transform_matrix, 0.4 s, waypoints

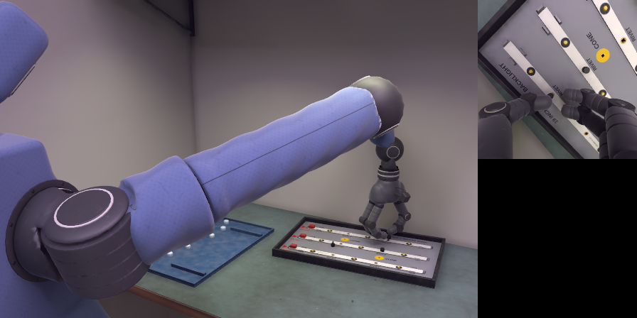R 958 -507 32, 0 0 -100, -72 70 0, 16, tips 0 -20 159, 15 18 160, -15 17 160. Base. Camera -411 -719 635, 86 44 -26, 44 -90 -3
matrix: -0.696 -0.718 -0.004 0.958 -0.718 0.696 0.001 -0.507 0.002 0.003 -1.000 0.032; gripper: 0.016; thumb: 0.000 -0.020 0.159; index: 0.015 0.018 0.160; middle: -0.015 0.017 0.160
base: 0.000 0.000 0.000

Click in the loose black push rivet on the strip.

matrix: -0.692 -0.722 -0.005 0.957 -0.722 0.692 -0.005 -0.506 0.007 0.000 -1.000 0.018; gripper: 0.015; index: 0.015 0.019 0.160; middle: -0.015 0.017 0.159
